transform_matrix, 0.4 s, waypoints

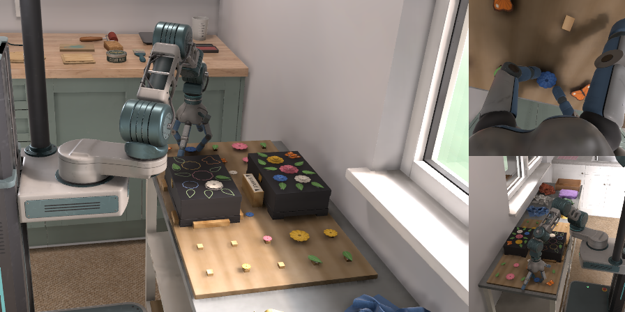R 418 342 40, 0 0 -100, -89 45 0, 39, tips 0 -29 158, 124 0 138, 0 30 158, -124 0 138. Base. Camera 45 -1431 837, 26 87 -42, 96 -26 7
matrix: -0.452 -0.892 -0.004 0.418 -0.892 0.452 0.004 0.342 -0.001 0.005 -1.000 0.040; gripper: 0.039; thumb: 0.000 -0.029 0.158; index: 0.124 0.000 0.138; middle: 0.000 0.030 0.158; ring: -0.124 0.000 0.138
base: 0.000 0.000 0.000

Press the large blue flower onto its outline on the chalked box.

matrix: -0.452 -0.892 -0.004 0.418 -0.892 0.452 0.003 0.342 -0.001 0.005 -1.000 0.040; gripper: 0.024; thumb: 0.000 -0.021 0.158; middle: 0.000 0.022 0.158; ring: -0.124 0.000 0.139
